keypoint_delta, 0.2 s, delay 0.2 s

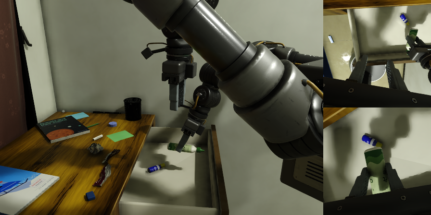R 63 444 858, -43 90 -2, 28 15 95, 35. L 40 218 678, -2 100 5, 41 -3 91, 40. Camera 544, 0 32 95, 100 2 0

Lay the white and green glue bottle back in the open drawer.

R510562506520511551495494486 L500500500500500501501500500
